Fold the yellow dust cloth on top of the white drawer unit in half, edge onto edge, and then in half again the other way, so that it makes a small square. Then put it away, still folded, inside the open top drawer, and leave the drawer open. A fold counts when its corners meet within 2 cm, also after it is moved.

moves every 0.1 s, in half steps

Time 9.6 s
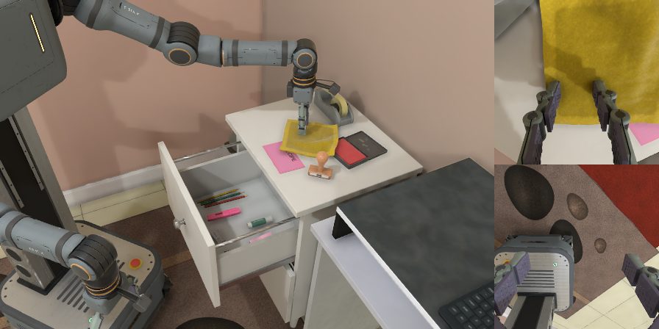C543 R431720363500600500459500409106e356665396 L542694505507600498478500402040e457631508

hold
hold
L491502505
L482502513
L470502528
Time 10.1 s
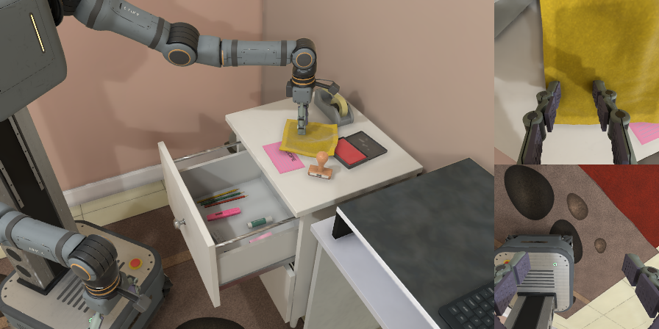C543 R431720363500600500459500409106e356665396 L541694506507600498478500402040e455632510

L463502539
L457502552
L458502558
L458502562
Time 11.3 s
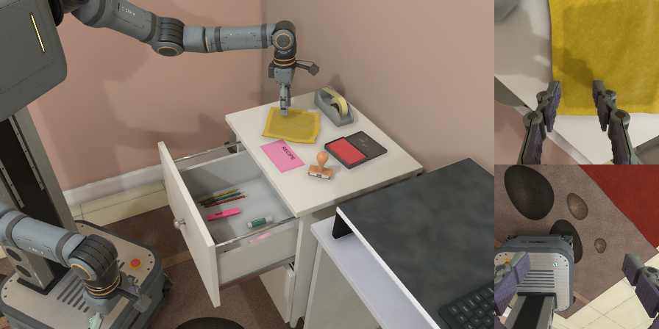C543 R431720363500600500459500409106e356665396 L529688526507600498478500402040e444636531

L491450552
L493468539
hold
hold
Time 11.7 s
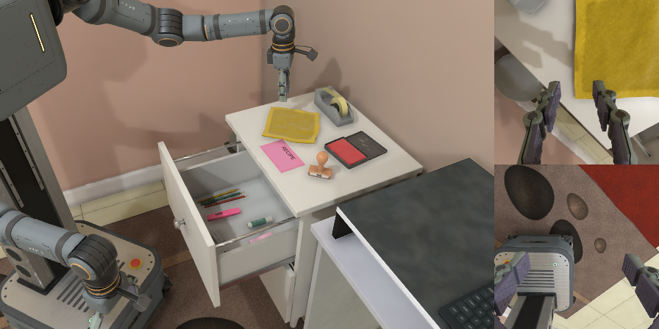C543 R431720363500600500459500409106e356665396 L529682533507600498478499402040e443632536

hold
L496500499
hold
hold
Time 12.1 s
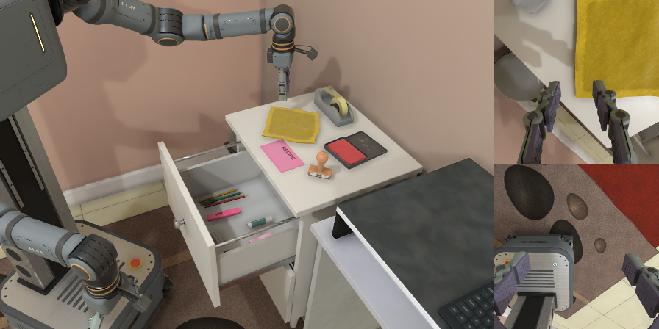C543 R431720363500600500459500409106e356665396 L529682533507600498478499402040e443632537

hold
L509508495502502502500
L523518491503502506500
L538530485503504510500
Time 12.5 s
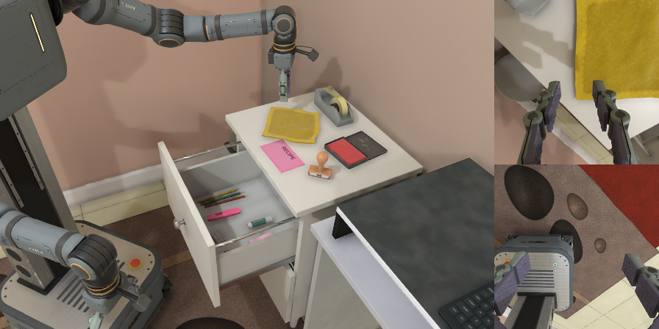C543 R431720363500600500459500409106e356665396 L529682532507600498478500403040e445632534

L544538480504506512500
L533538479503506510500
L520534485
L507524493
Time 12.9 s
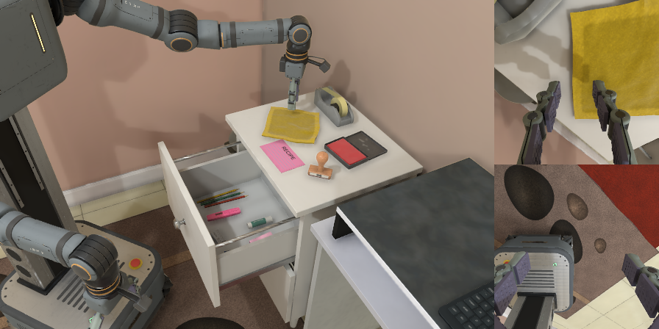C543 R431720363500600500459500409106e356665396 L536688530500600499475499403040e455628521

L502512498502500500500
hold
hold
hold
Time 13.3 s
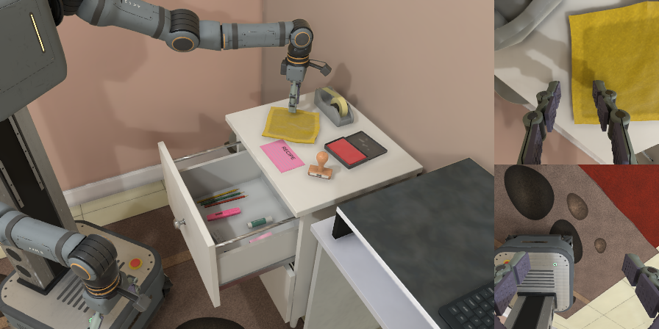C543 R431720363500600500459500409106e356665396 L537690529500600500475500403040e456627520

hold
L496504501
L496508501
L496512501
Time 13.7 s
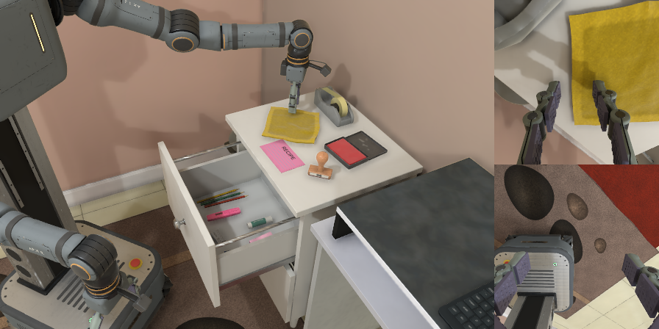C543 R431720363500600500459500409106e356665396 L536691529500600500475500403040e456627520

L496514499
L496514499
L496514499
L498514500
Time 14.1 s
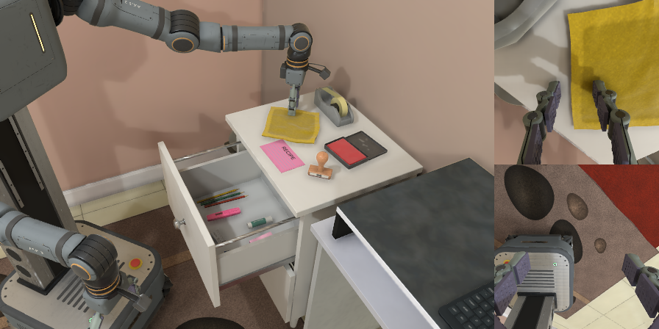C543 R431720363500600500459500409106e356665396 L536693529500600500475500403040e456627519

L498514500
L498516498
L498500498
hold
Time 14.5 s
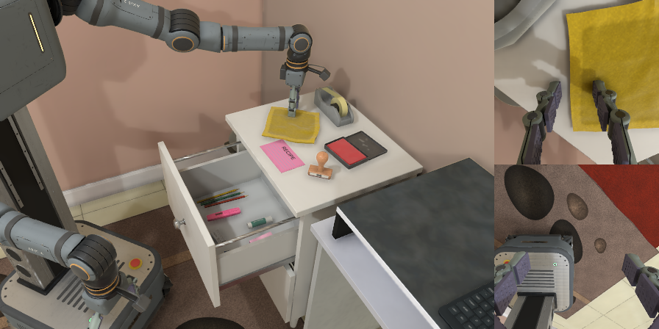C543 R430720363500600500459500409106e356665396 L536694529500600500475500403040e457627518

hold
hold
L496500501
hold
L496502501500500500488
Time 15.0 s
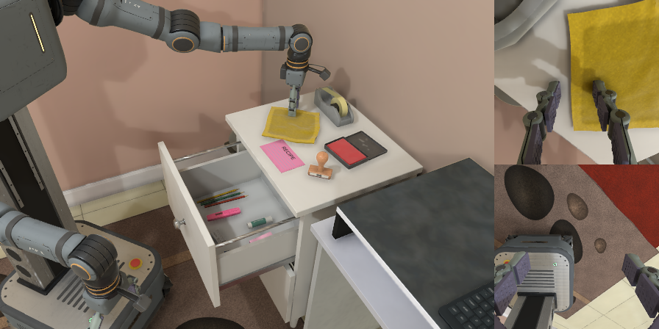C543 R431720363500600500459500409106e356665396 L536694529500600500475500403040e456627519

L496502499
L495506497502500500476
L495506495
L495506493502500500468
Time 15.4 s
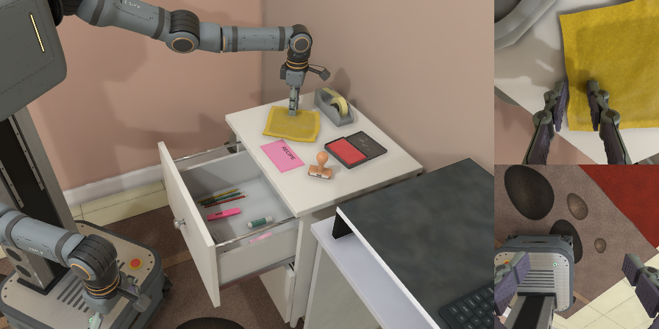C543 R431720363500600500459500409106e356665396 L536694529500600500475500403019e456627519

L495506495
L497504494
L497504494
L497504494
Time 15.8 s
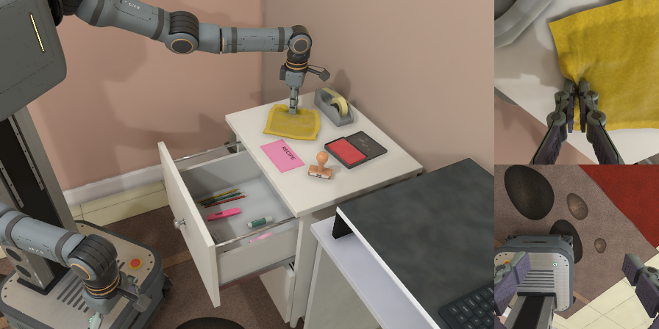C543 R431720363500600500459500409106e356665396 L536694528500600501475501403004e456628519

hold
hold
L495504495
L495492493
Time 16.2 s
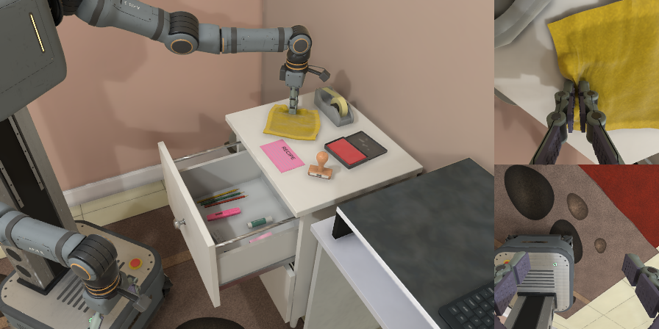C543 R431720363500600500459500409106e356665396 L536694528500600501475501403004e456628519

L494478487
L493462479
L490450469
L486448458
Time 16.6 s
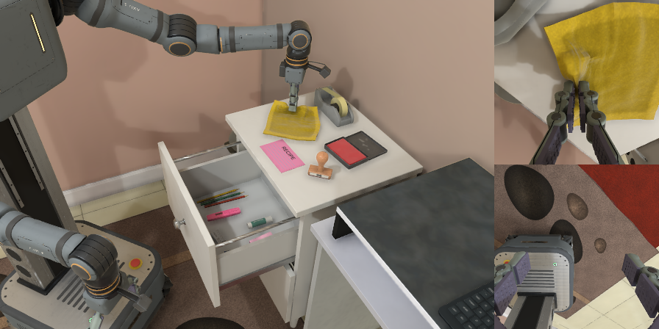C543 R431720363500600500459500409106e356665396 L535689525500600501475501403003e454630520

L483454448
L483470438
L483486434
L483504434
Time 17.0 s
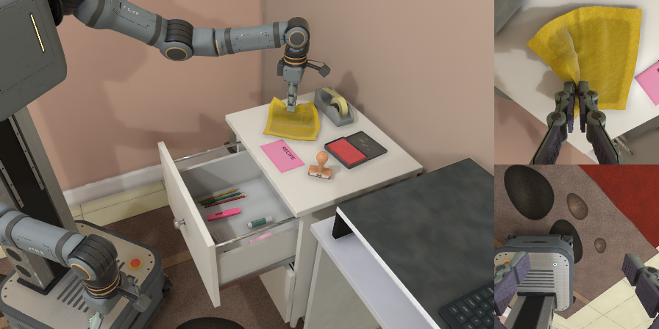C543 R431720363500600500459500409106e356665396 L533683515500600501475501403003e452634519

L481520436
L482532442
L485536450
L488534459
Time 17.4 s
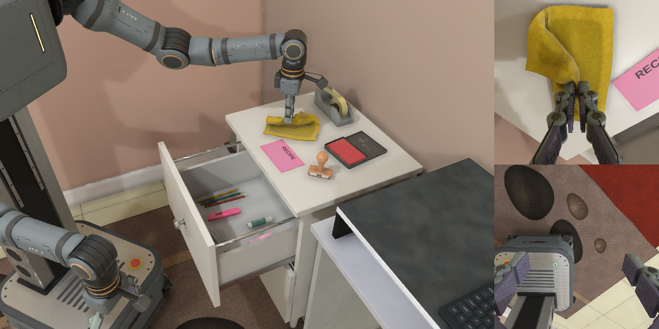C543 R431720363500600500459500409106e356665396 L530688505500600501475501403003e450638515

L492530469500500498526
L493520481
hold
hold
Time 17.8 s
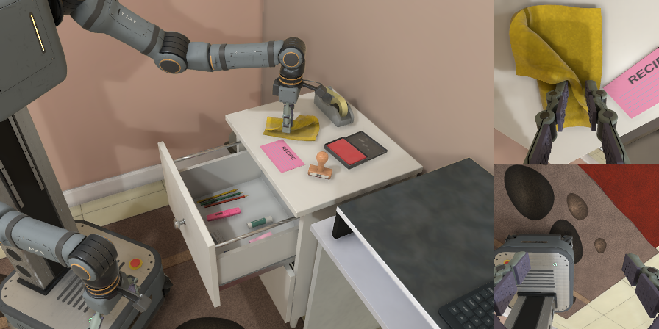C543 R431720363500600500459500409106e356665396 L530691502501600501475501403028e449640513

hold
hold
L498498500500500500510
L498486498
L497472496500498500500
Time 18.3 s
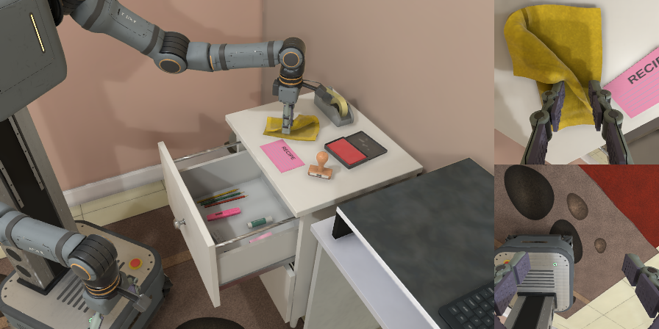C543 R431720363500600500459500409106e356665396 L530691502500600501475501403033e449640513

L497464494500488500500
L499464496500474500500
L500474498500452500500
L502484502500432500500
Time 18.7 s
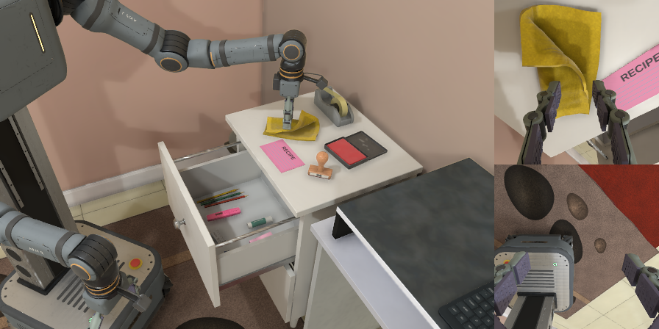C543 R431720363500600500459500409106e356665396 L530685502500600501487501401040e449639514

L502492502500418500500
L505496503500412500500
L505496503500412500500
L503498504500412498500
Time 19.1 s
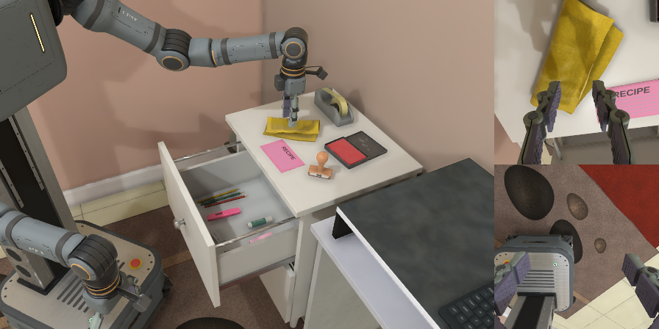C543 R431720363500600500459500409106e356665396 L531684502500600501534501406040e451638513

L503496504500412498500
L503496504500410498500
L505496503500410500500
L505498503500410500500
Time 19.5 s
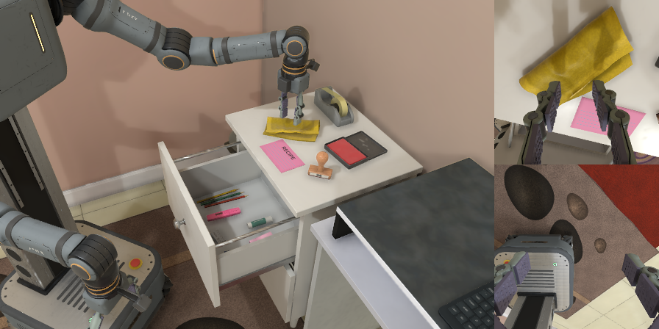C543 R431720363500600500459500409106e356665396 L532683503500600501575500434040e451637513

L502498502500416500500
L502498502500426498500
L500498502500450498500
L500498502500472498500
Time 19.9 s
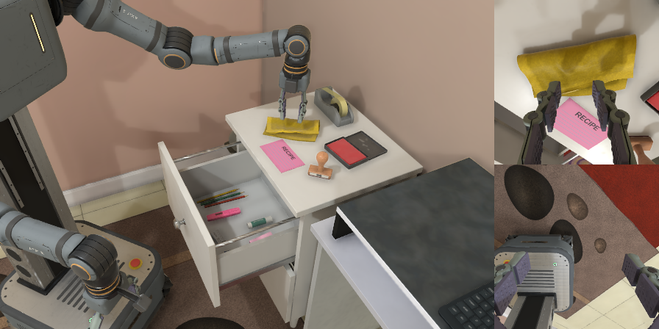C543 R431720363500600500459500409106e356665396 L532683503500600501595500468040e452636513

L498500500
hold
hold
hold
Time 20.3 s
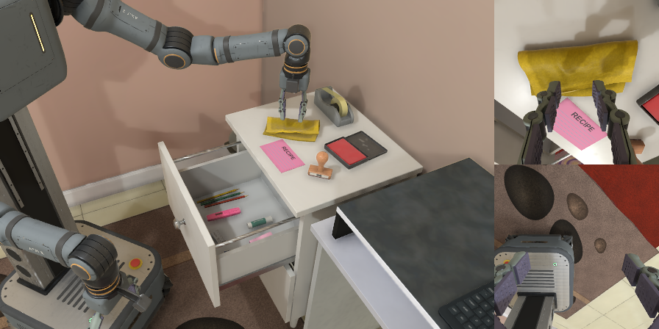C543 R431720363500600500459500409106e356665396 L532683503501600501597500476040e452636513

L497500496500526500492
L499500492500550500500
L499502490500572502500
L498502488500580502500
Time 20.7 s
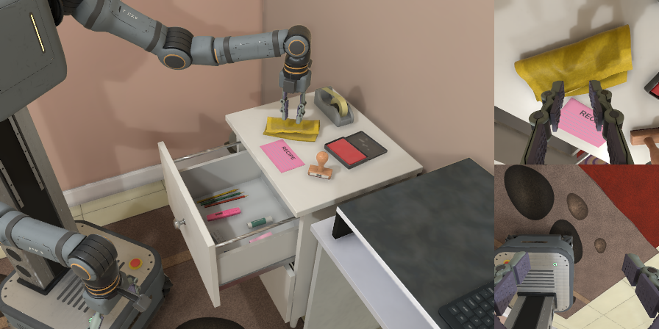C543 R431720363500600500459500409106e356665396 L533683502500600500587500451032e452636512

L499502490500584500500
L499502490500586500500
L499502490500586500500
L500502488500586500500
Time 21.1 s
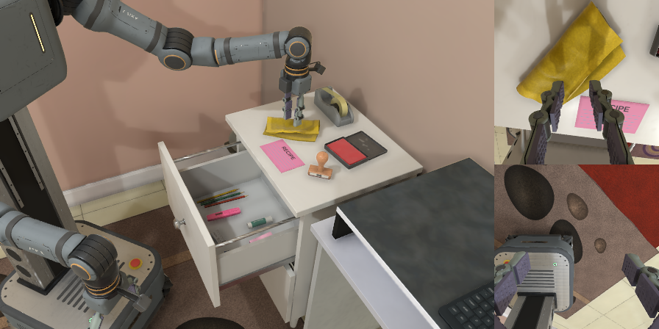C543 R431720363500600500459500409106e356665396 L533683501500600500554500416032e452636511

L500502488500586500500
L500502488500586500500
L499502490500580500500
L499504490500572500500
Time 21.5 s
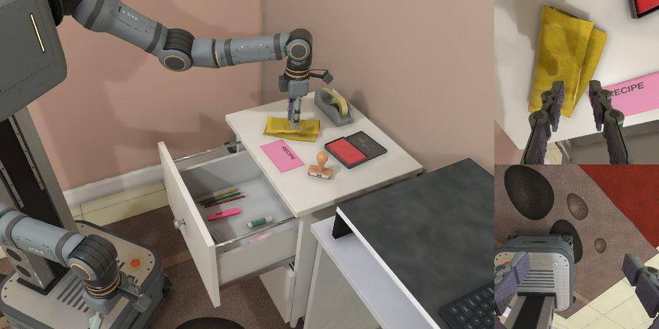C543 R431720363500600500459500409106e356665396 L533684499500600500515500401032e453636510

L499512494500550500500
L497520496
L498526498
L496526499
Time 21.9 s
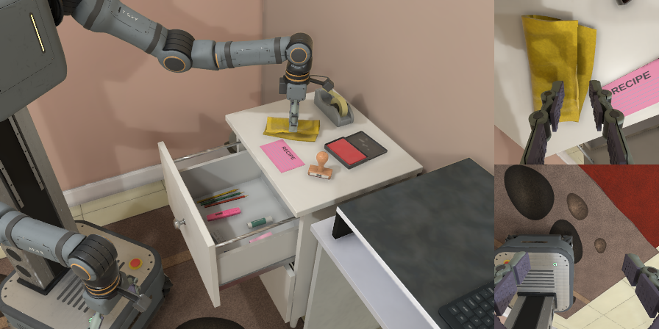C543 R431720363500600500459500409106e356665396 L533687498500600500493500400032e453636509

L498518498
L498510500
L498504500
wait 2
L496502503
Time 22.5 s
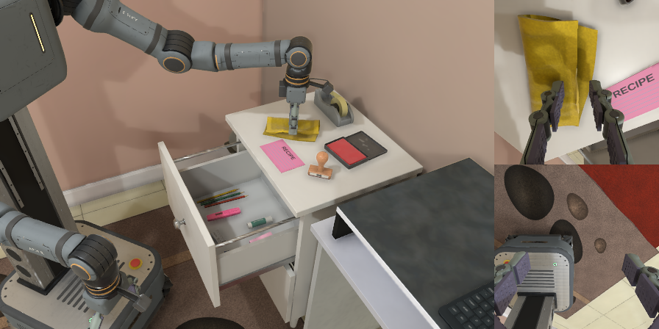C543 R431720363500600500459500409106e356665396 L533689498500600500493500400032e452637508

L497504505
L497506508
L497510508
L499512506
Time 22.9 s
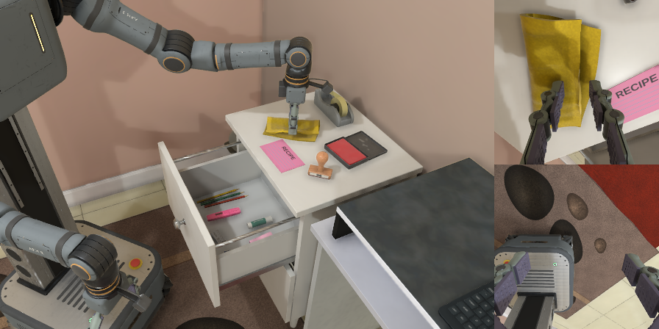C543 R431720363500600500459500409106e356665396 L533689500500600500493500400032e452637509

L498514502
L498514500
L498516498
L498516498
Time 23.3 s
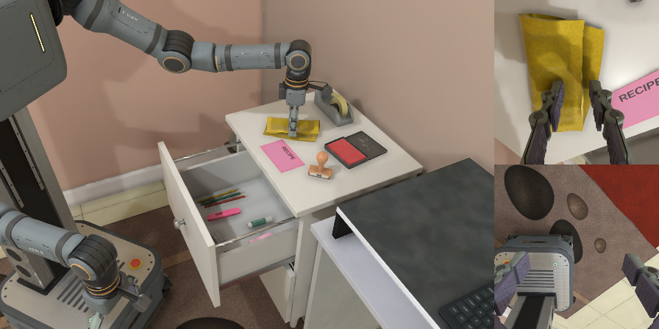C543 R431720363500600500459500409106e356665396 L533691500500600500493500400032e452637509

L498516498
L498514498
L498516498
L498500500
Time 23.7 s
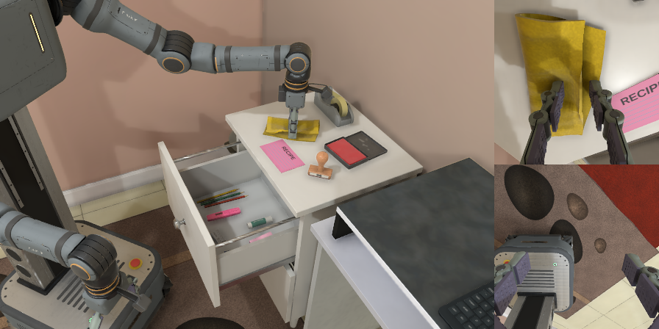C543 R430720363500600500459500409106e356665396 L533693500500600500493500400032e452637508

hold
hold
hold
hold
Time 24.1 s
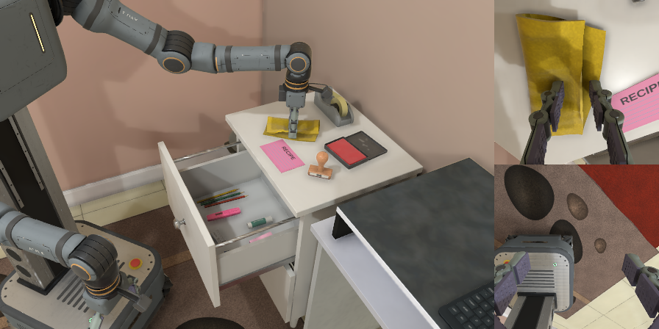C543 R431720363500600500459500409106e356665396 L533693500500600500493500400032e452637508

hold
L497502505498498500490
L497500508498498500490
L498500512500500500490
L498500512500500500490
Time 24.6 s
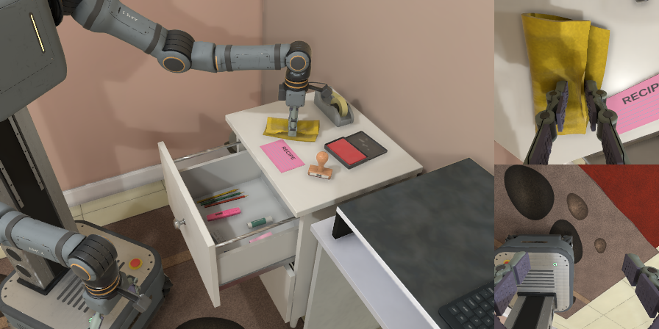C543 R431720363500600500459500409106e356665396 L533693501500600500494500400022e452637509

L500502512500500500490
L500502512500500500490
L499500508500500500493
L497500506500500500494
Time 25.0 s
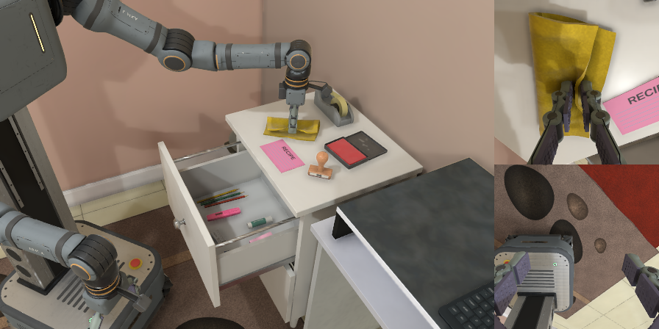C543 R431720363500600500459500409106e356665396 L533693503500600500494500400006e452636510

hold
L498502502
hold
L498502500
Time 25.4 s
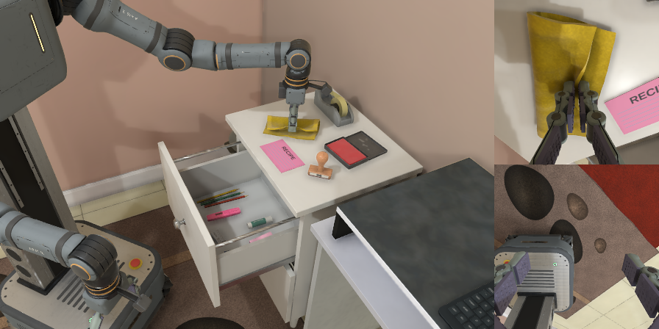C543 R431720363500600500459500409106e356665396 L533693503499600500494500400004e452636510

hold
hold
L497488505500504498500
L497474508500510498500
L494458513500516498500
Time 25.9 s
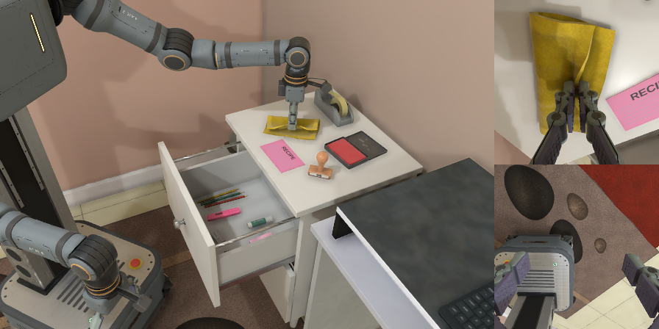C543 R431720363500600500459500409106e356665396 L533691504500600500491500400003e452636511

L492452513502520500500
L487462508502520500500
L482482499500518500500
L482508488500512500500
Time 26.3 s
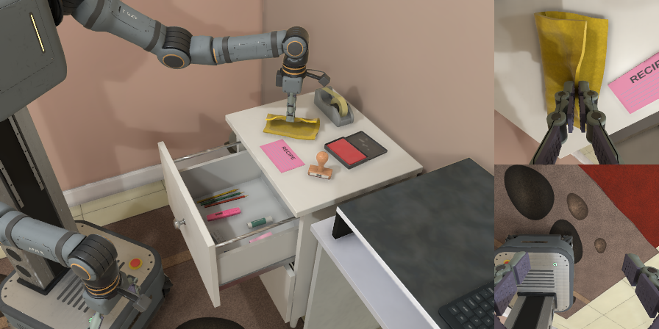C543 R431720363500600500459500409106e356665396 L531685505500600500480500402003e451637514

L486526486
L492534483
L494534487
L497524490
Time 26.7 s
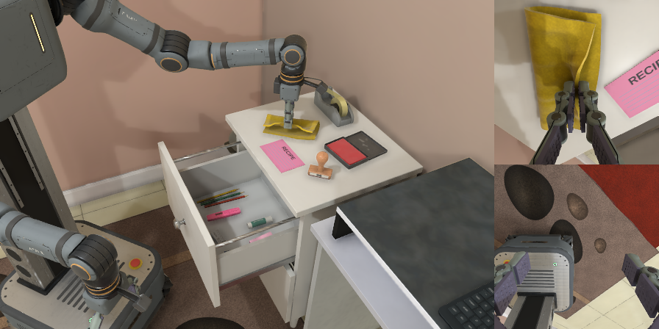C543 R431720363500600500459500409106e356665396 L530690503500600500479500402003e449639513

hold
hold
hold
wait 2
L498500498500502500512
